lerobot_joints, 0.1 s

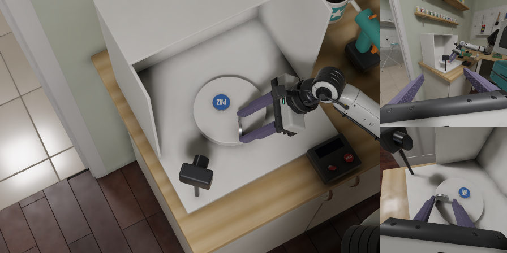R joints -46 48 60 112 -91 72 -36, 346 -523 918, 59 22 -77, 34 -94 0, 56. L joints 34 40 -20 102 -60 74 -48, 442 74 1085, -3 -98 -18, -99 0 15, 128. Torso joints 368. Camera 267 66 2315, 14 -36 -92, -95 -30 -2
{"right_j1.pos": -46.2, "right_j2.pos": 48.1, "right_j3.pos": 60.1, "right_j4.pos": 111.8, "right_j5.pos": -91.3, "right_j6.pos": 72.4, "right_j7.pos": -36.1, "right_grip.pos": 44, "left_j1.pos": 34.1, "left_j2.pos": 39.8, "left_j3.pos": -20.1, "left_j4.pos": 102.3, "left_j5.pos": -60.2, "left_j6.pos": 73.9, "left_j7.pos": -47.6, "left_grip.pos": 100, "t1.pos": 367.8}

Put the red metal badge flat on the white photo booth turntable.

{"right_j1.pos": -47.6, "right_j2.pos": 56.0, "right_j3.pos": 59.5, "right_j4.pos": 111.7, "right_j5.pos": -94.0, "right_j6.pos": 76.6, "right_j7.pos": -28.2, "right_grip.pos": 44, "left_j1.pos": 34.1, "left_j2.pos": 39.7, "left_j3.pos": -20.1, "left_j4.pos": 102.3, "left_j5.pos": -60.2, "left_j6.pos": 73.9, "left_j7.pos": -47.6, "left_grip.pos": 100, "t1.pos": 367.8}
